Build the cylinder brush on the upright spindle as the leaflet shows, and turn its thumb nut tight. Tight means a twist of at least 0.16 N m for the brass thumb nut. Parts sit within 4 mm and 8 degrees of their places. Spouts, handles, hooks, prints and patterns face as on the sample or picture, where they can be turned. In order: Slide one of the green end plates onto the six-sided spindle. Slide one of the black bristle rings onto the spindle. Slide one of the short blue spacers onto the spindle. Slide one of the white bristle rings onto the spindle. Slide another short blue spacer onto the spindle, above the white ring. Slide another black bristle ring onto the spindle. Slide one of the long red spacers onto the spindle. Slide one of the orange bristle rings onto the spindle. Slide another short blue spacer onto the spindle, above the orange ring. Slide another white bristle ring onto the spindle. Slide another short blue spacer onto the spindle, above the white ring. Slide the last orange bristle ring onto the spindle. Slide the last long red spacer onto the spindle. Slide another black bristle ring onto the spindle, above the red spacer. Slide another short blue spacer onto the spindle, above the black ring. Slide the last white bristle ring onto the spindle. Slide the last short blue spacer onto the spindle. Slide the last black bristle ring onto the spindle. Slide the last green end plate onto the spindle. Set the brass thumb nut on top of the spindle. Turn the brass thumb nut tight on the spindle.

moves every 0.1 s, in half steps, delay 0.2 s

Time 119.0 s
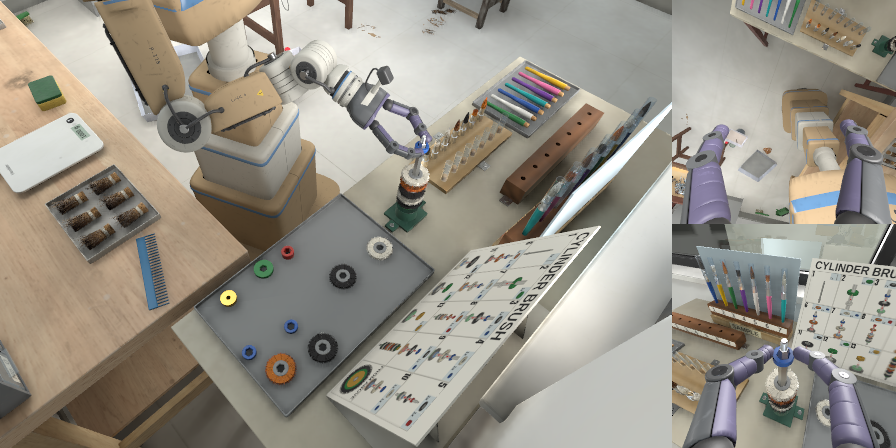C557 R535649391581541459455500411022t500480646i500518646e427641399 L545581510500600500463500407126t500575646i500426647e497520542

R498560504
R498536504t500503499i500495498
R498516502t500501500i500498500
R498502502t500499500i500501500
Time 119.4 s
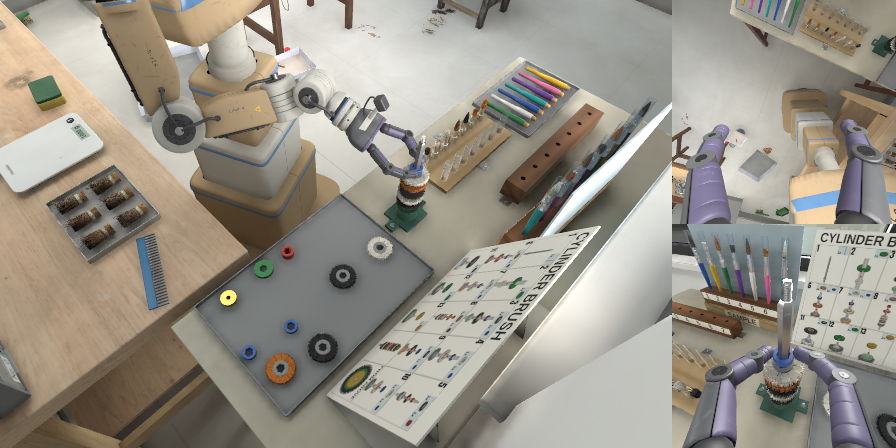C557 R535661391582540459455500411022t500480646i500518646e423643402 L545581510500600500463500407126t500575646i500426647e497520542

Rt500497500i500503500
Rt500495500i500505500
hold
Rt500498500
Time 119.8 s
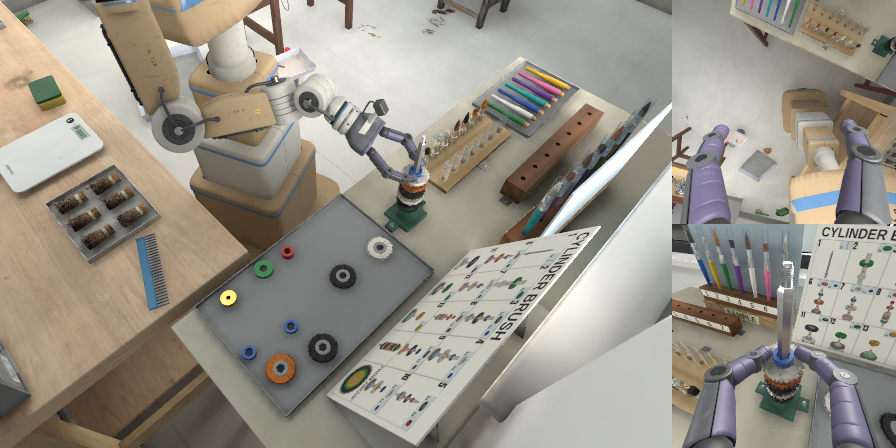C557 R535662391582541459455500411028t500477647i500521647e423643402 L545581510500600500463500407126t500575646i500426647e497520542

Ri500502500
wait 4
R498496500
hold
hold
hold
R477492513t500489500i500511500
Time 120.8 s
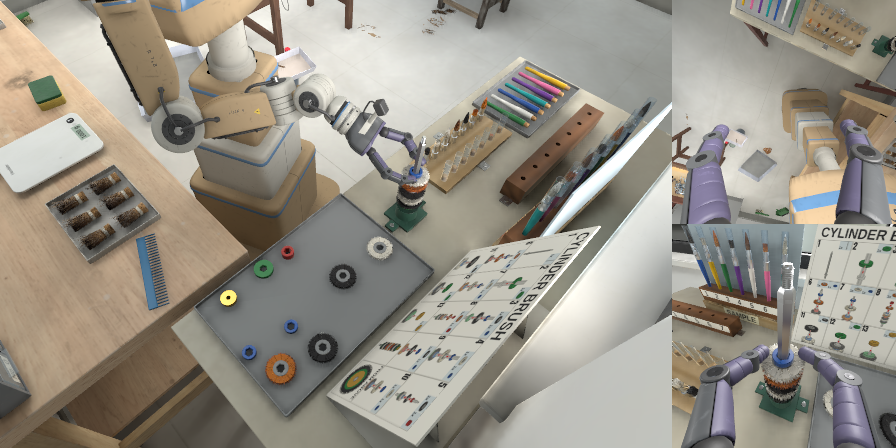C557 R535662391582541459455500411033t500475647i500524647e423643402 L545581510500600500463500407126t500575646i500426647e497520542

R455486520500502500500t500487500i500513500
R432488507500508500500
R423494482498514500500t500496499e460504496
R428508449498522500500e464500488
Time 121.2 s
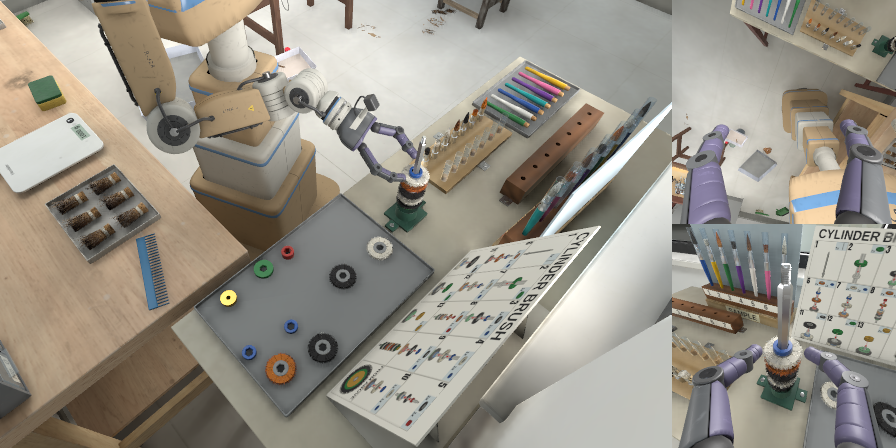C557 R527660393581541457453501412055t500463647i500535647e418644402 L545581510500600500463500407126t500575646i500426647e497520542

R438516419500528500500e471496487
R444522407500530500500e475496487
R444522405500532500500e479494487
R444524405498532500500e483494487
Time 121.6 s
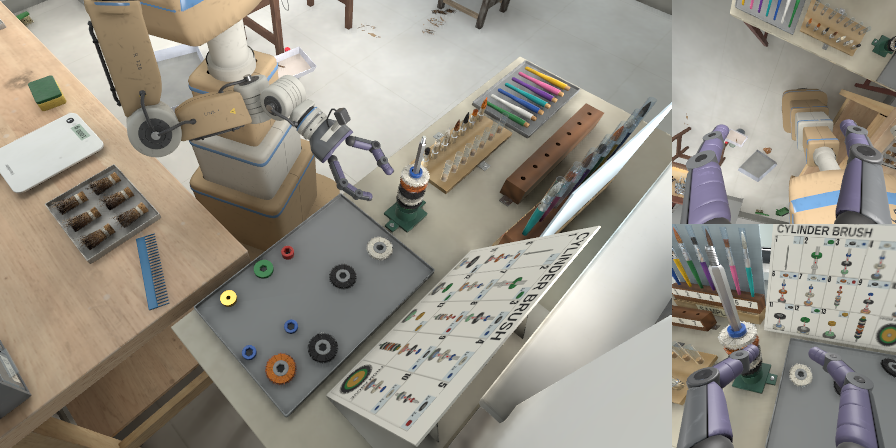C557 R513664378572541444439500421058t500462646i500537647e410643399 L545581510500600500463500407126t500575646i500426647e497520542

R446526407498530500500
R446528405500530500500
R446528407500530500500
R448530410500530500500e498494490
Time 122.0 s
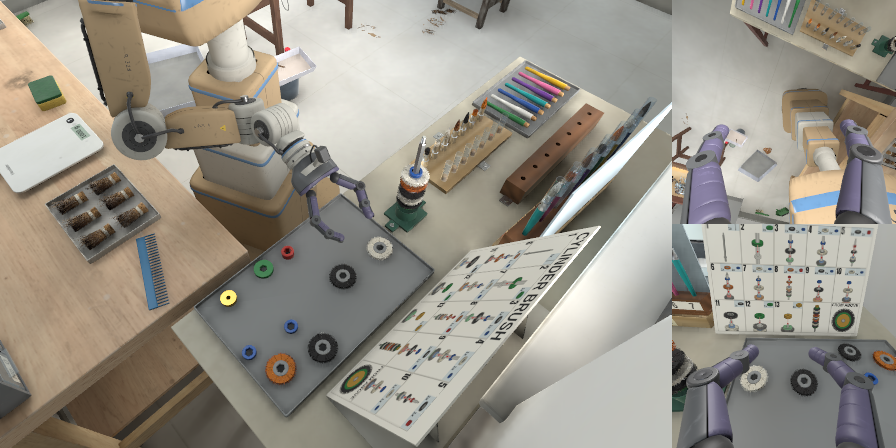C557 R502670358559540430423500436058t500462646i500537647e406642396 L545581510500600500463500407126t500575646i500426647e497520542

R448532410500530500500e502494490
R446532407500530500500e506496492
R448534410500528502500e512498497
R448534410500530502500e520498497
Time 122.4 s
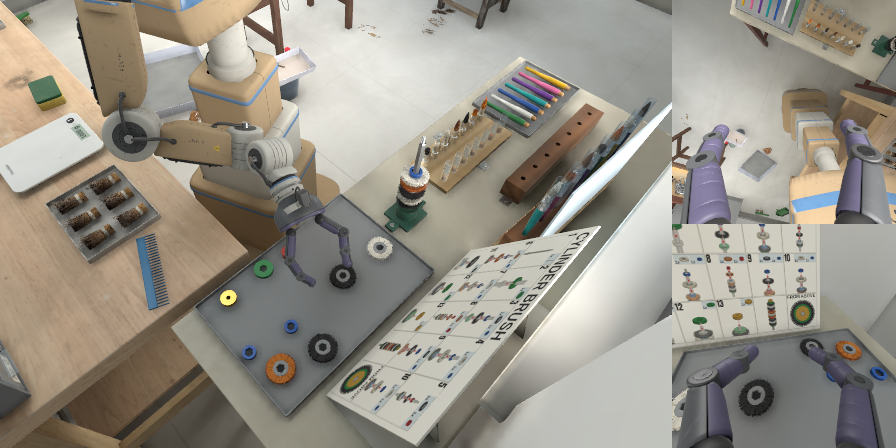C557 R491677338543540419411501454058t500462646i500537647e405641394 L545581510500600500463500407126t500575646i500426647e497520542

R448536410500530500500e528498497
R450536412500528500500
R452534414500528500500
R459530430500524500500
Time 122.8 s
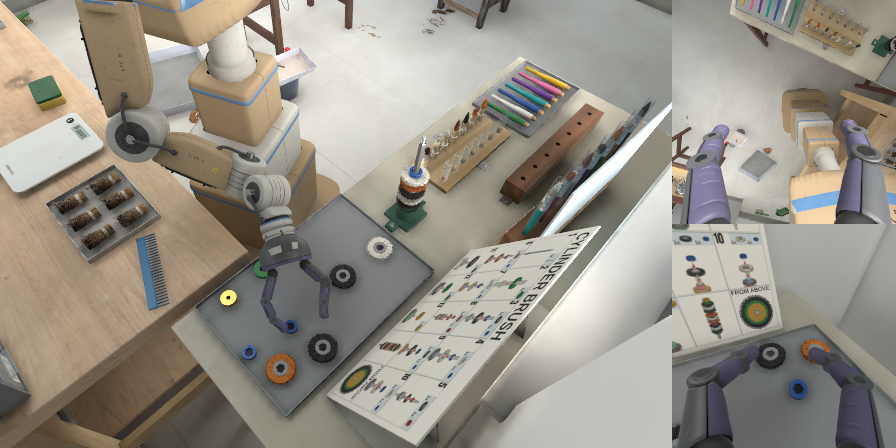C557 R480685318525540412404500473058t500462646i500537647e410640394 L545581510500600500463500407126t500575646i500426647e497520542

R468522448500518500500
R483508475
R494498494
hold
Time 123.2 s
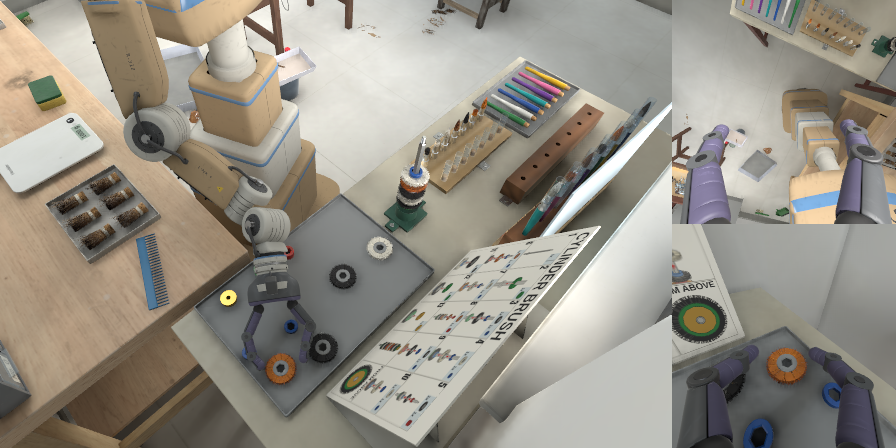C557 R473691306513540409401500485058t500462646i500537647e417640394 L545581510500600500463500407126t500575646i500426647e497520542

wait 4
R500494502
hold
hold
hold
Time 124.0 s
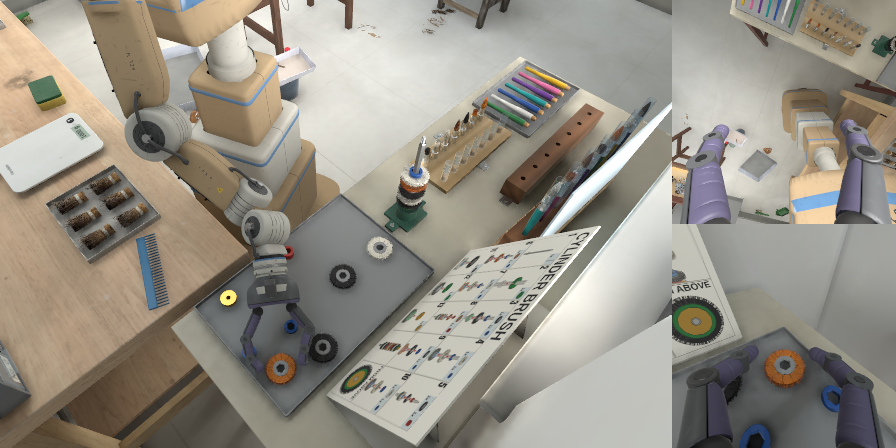C557 R473690306513540410401500485058t500462646i500537647e418640394 L545581510500600500463500407126t500575646i500426647e497520542

R498512502
R496526502
R498528502
R500520504
R500510504
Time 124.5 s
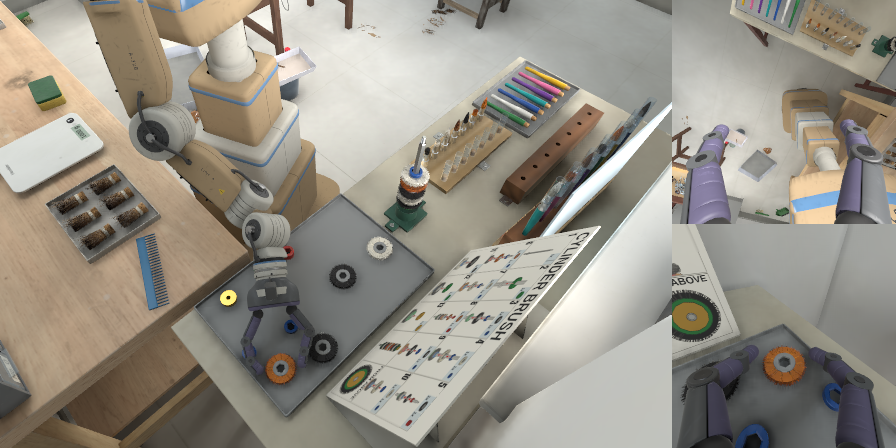C557 R473695306513540409401500485058t500462646i500537647e421640395 L545581510500600500463500407126t500575646i500426647e497520542

hold
hold
Rt500505500i500495500
hold
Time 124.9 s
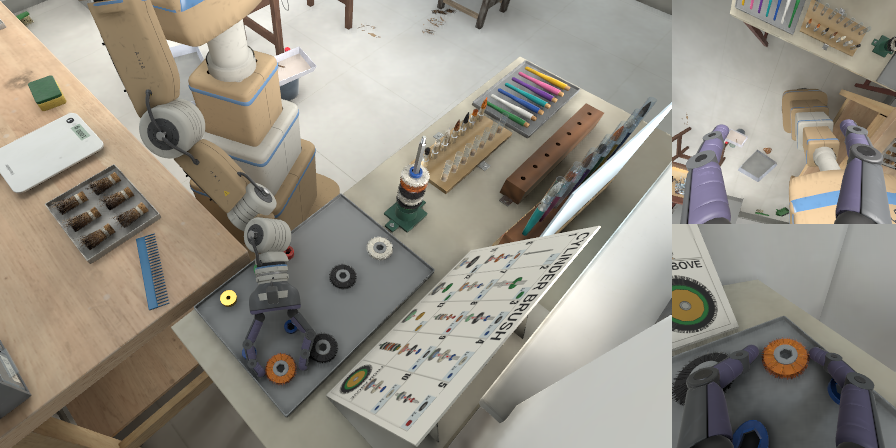C557 R473697306513540409401500485059t500462646i500538647e423639396 L545581510500600500463500407126t500575646i500426647e497520542

Rt500505500
Rt500505500i500495500
Ri500495499
Rt500501500i500498499
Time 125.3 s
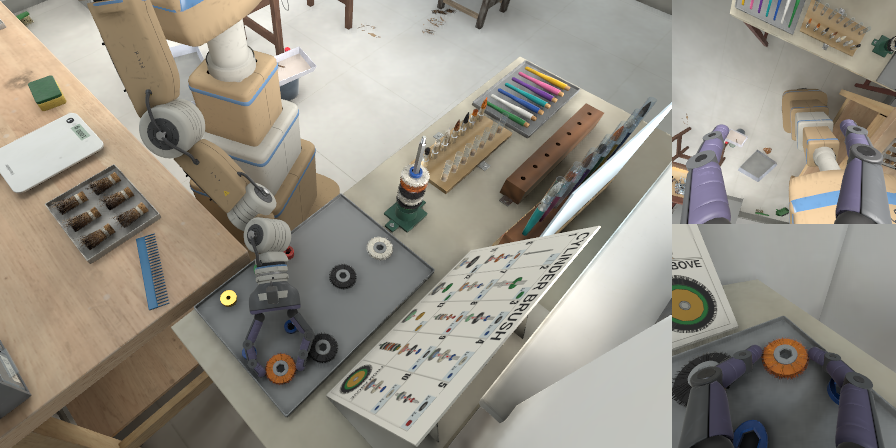C557 R473697306513540409401500485052t500468646i500536647e423639396 L545581510500600500463500407126t500575646i500426647e497520542

Rt500503499i500492498
Rt500506499i500487498
Rt500508498i500485497
Ri500486498
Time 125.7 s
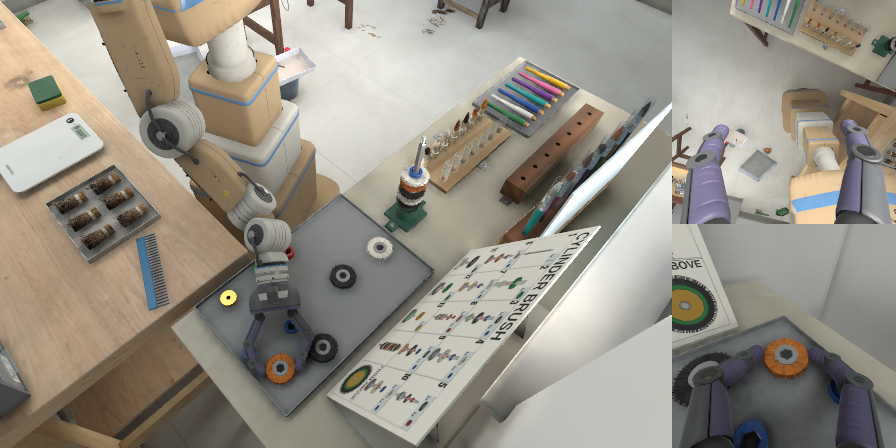C557 R473697306513540409401500485050t500469646i500535646e423639396 L545581510500600500463500407126t500575646i500426647e497520542

Rt500510498i500486498
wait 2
R498490502
R498480504
R498460504e469498485
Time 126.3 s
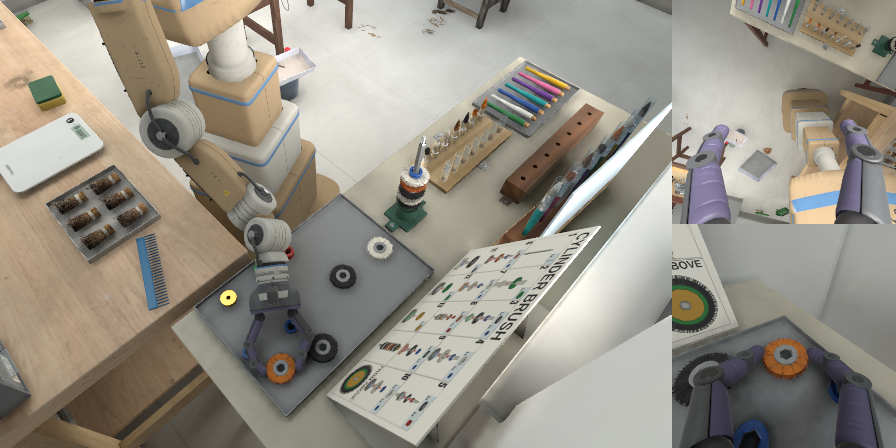C557 R473697306513540410401500485048t500469646i500534646e423640396 L545581510500600500463500407126t500575646i500426647e497520542

R504444510500496500500
R519434533500484500500
R535430558500472500500
R547434574500464500500
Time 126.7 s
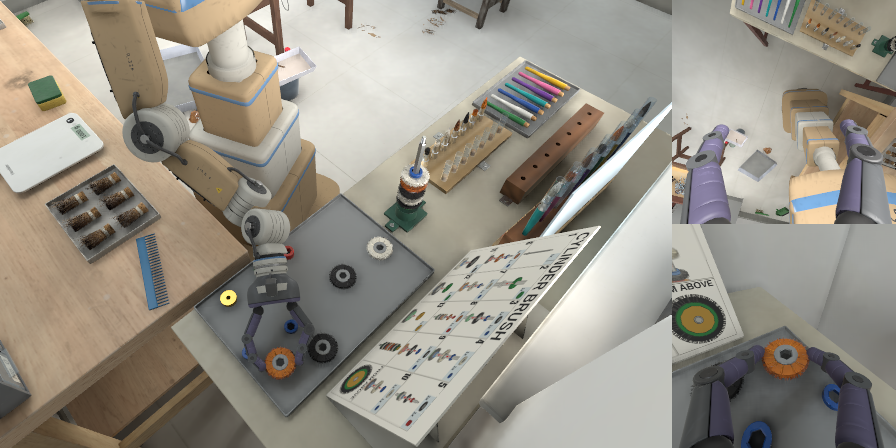C557 R475687309518541410402500481048t500469646i500534646e413639392 L545581510500600500463500407126t500575646i500426647e497520542

R552436578498460500500e445486481
R554438581498458500500e453480476
R554438581500458498500e461478476
R554438579500458498500e469478479
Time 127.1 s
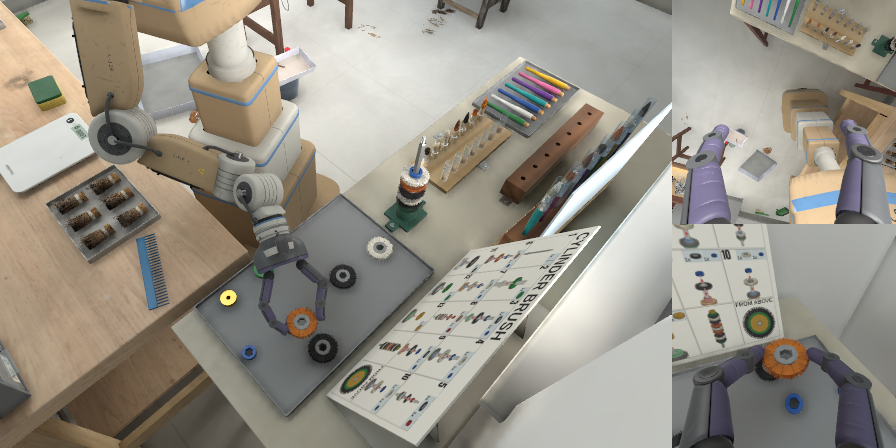C557 R486675324540541418410500456048t500469646i500534646e401637389 L545581510500600500463500407126t500575646i500426647e497520542

R554436579498458500500e477476477
R554436579498458500500e483476475
R556436579500458498500e491476474
R554438579500460498500e497474472
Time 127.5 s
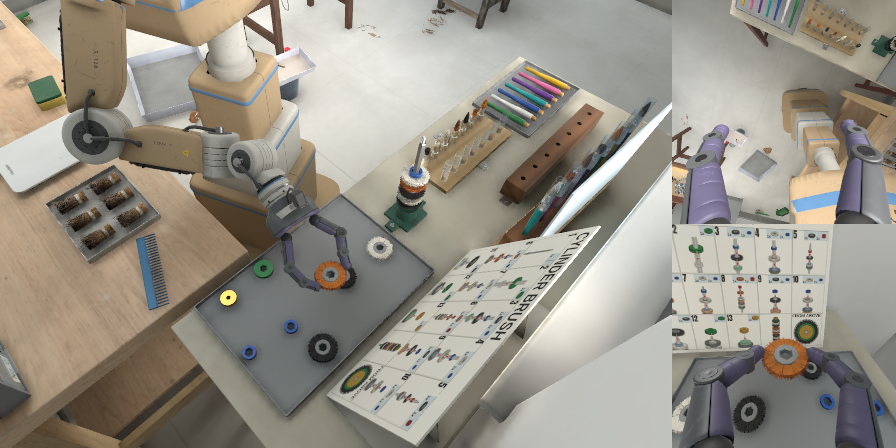C557 R498662340562541433427500432048t500469646i500534646e395632384 L545581510500600500463500407126t500575646i500426647e497520542

R555436577500460500500
R557434577500460500500
R557434577500458500500
R556434579500458500500
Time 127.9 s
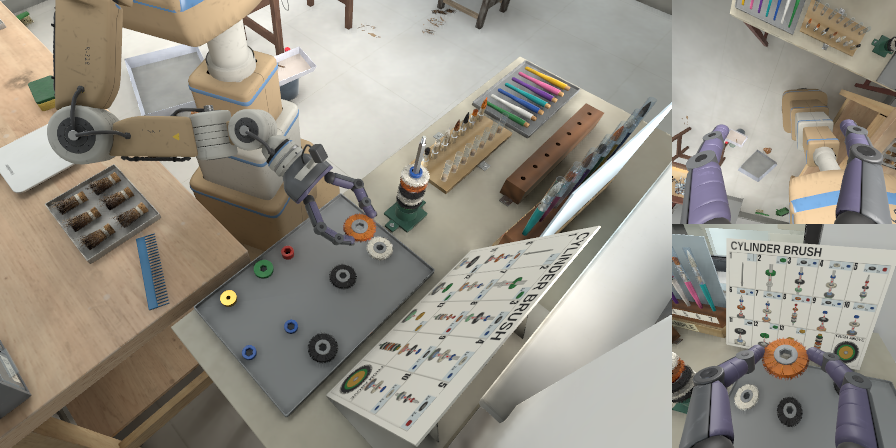C557 R510650356578541452448500414048t500469646i500534646e396627379 L545581510500600500463500407126t500575646i500426647e497520542

R557434577502460500500
R555442577502460500500e555474477
R557450577502458500500e561476481
R555468573502458500500e560486491
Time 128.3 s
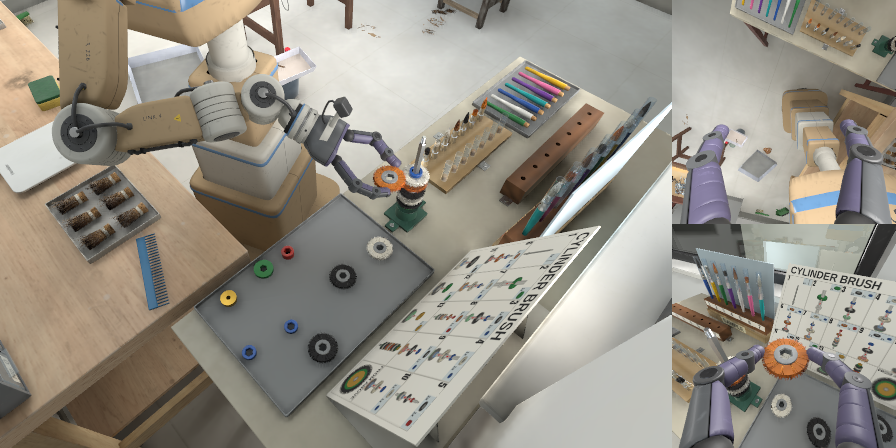C557 R522637373588540476474499403048t500469646i500534646e405623374 L545581510500600500463500407126t500575646i500426647e497520542

R553482571502460500500e558494499
R543496558500464500500
R534500546500470500500
R517502527
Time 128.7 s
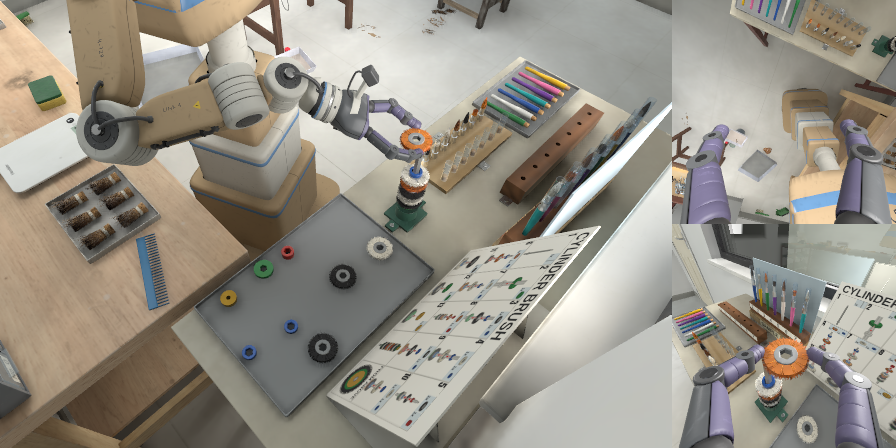C557 R532634387591541501501499400048t500469646i500534646e415621373 L545581510500600500463500407126t500575646i500426647e497520542

R505498512502494500500
R500496504
hold
R500498502
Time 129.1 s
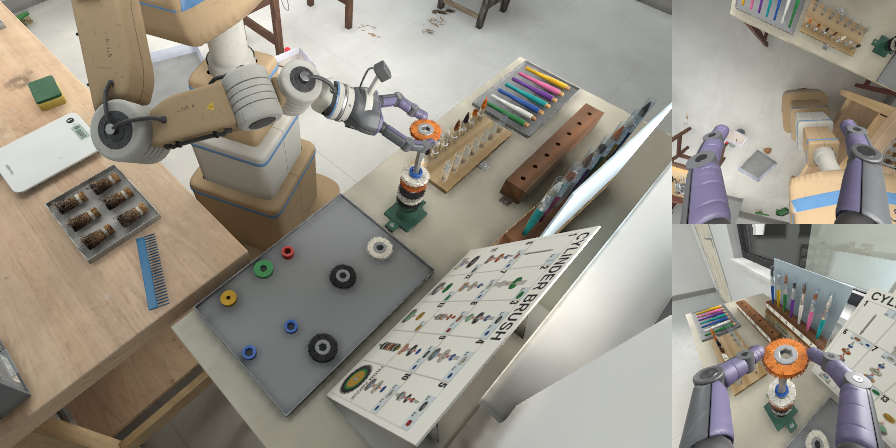C557 R535634390591541508508500400048t500469646i500534646e418621374 L545581510500600500463500407126t500575646i500426647e497520542

R500506504500494500500
R500514506500490498500
R498520504
R498524504
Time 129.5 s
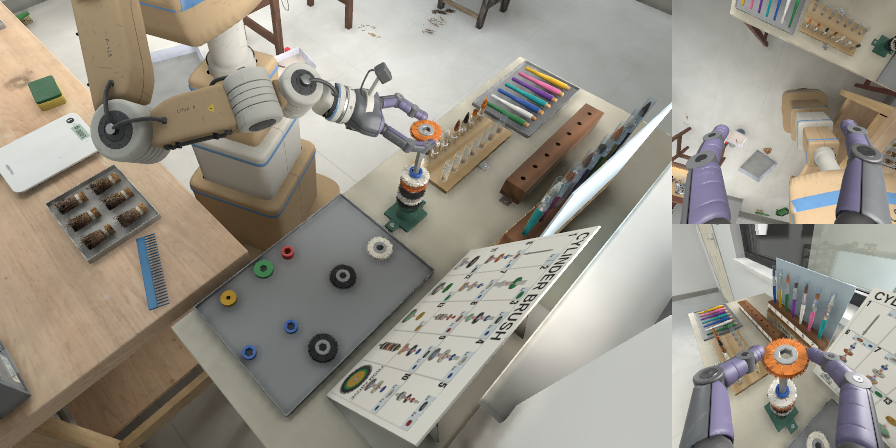C557 R535636391591540511512500401048t500469646i500534646e418621374 L545581510500600500463500407126t500575646i500426647e497520542

R498526504
R500526504
R500536504
R498550502
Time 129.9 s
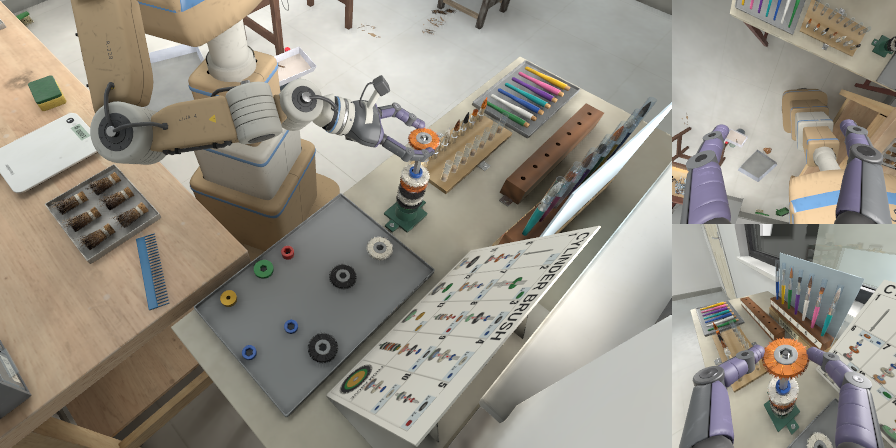C557 R535642391591540512513500401048t500469646i500534646e416624376 L545581510500600500463500407126t500575646i500426647e497520542

R498564502498500500500
R498572502
R498556502
R498536504t500507499i500490499
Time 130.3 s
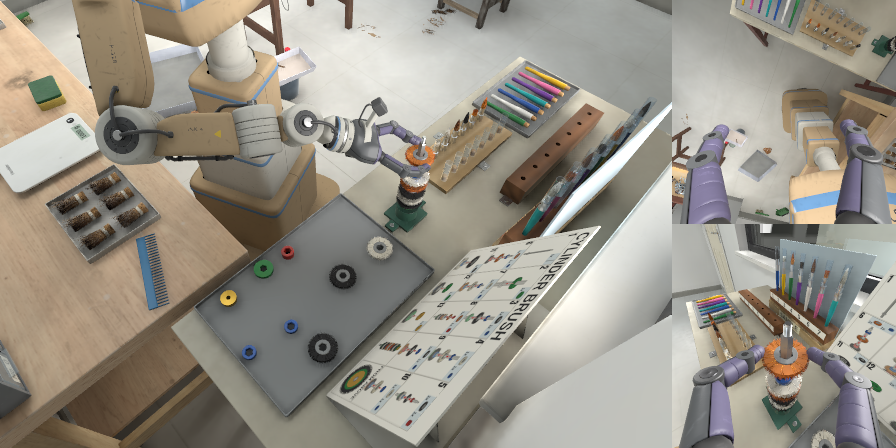C557 R535655391591540512513500401048t500469646i500534646e415629380 L545581510500600500463500407126t500575646i500426647e497520542

R498514504t500502500i500496500
Rt500499500i500501500
R500496502t500497500i500503500
Rt500495500i500505500
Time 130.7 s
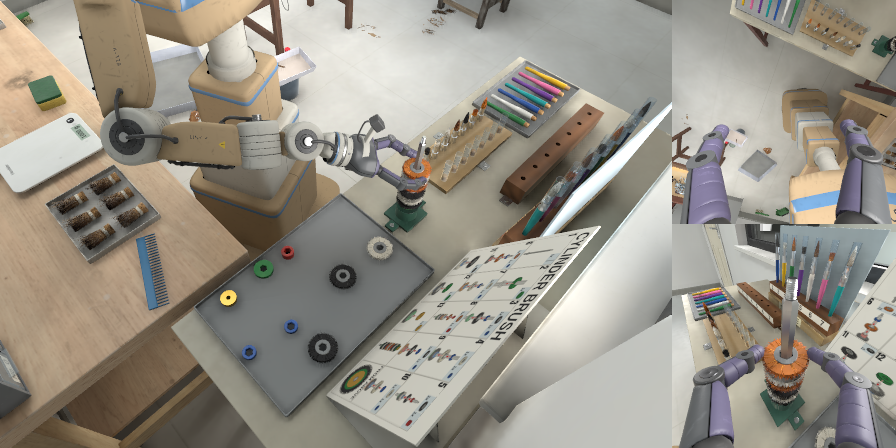C557 R535660391591540512513500401050t500468646i500535647e415630381 L545581510500600500463500407126t500575646i500426647e497520542

Rt500491500i500506500
Rt500493500i500503500
Rt500496500
hold
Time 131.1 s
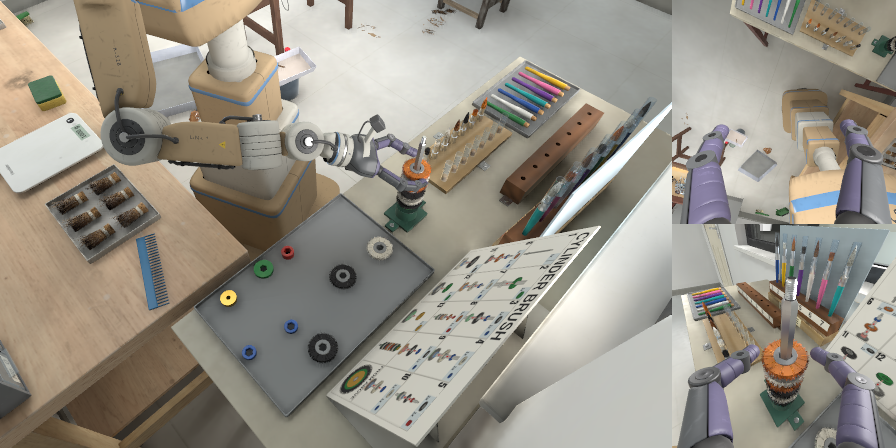C557 R535660391591540512513500401064t500460646i500540647e415630381 L545581510500600500463500407126t500575646i500426647e497520542

hold
R476490501
R452486496t500506500i500494500e459484480
R426490489500504502500t500512500i500488500
R413498482500508502500t500512500i500488500
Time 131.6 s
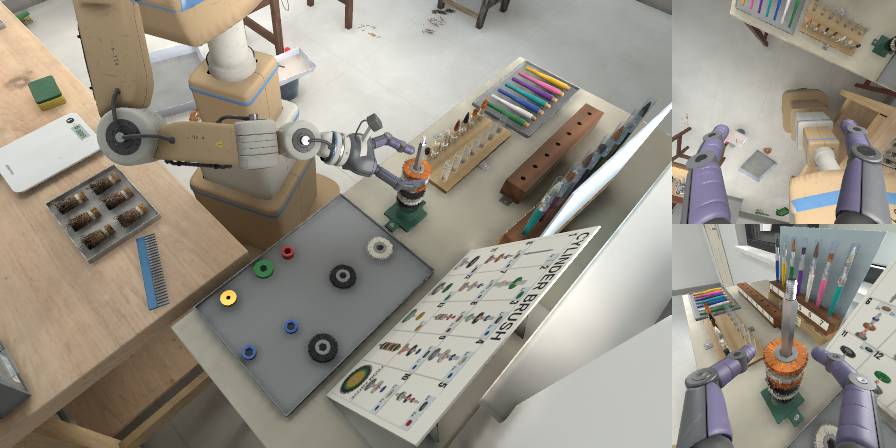C557 R531659390591540511513500401063t500460646i500539647e410629380 L545581510500600500463500407126t500575646i500426647e497520542

R407514474500514502500t500511500i500488500
R407530466500520504500t500504499i500494499
R412540462500524506500t500504500i500496500
R412546462500526506500t500504499i500495499
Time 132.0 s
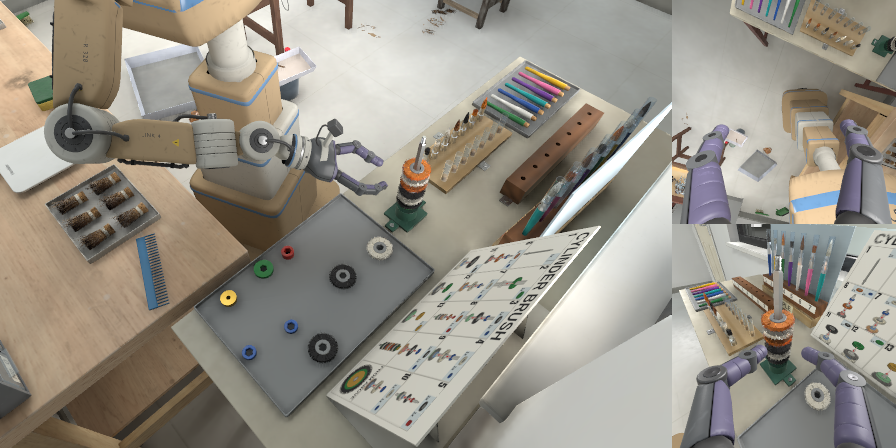C557 R512662384591542503503500400035t500474646i500526647e393625377 L545580510500600500463500407126t500575646i500426647e497520542

R414550462500526504500t500499500i500499500
R418552464500526504500t500500501
R416556462500526504500t500499500e451496524
R416558464500524504500t500501500
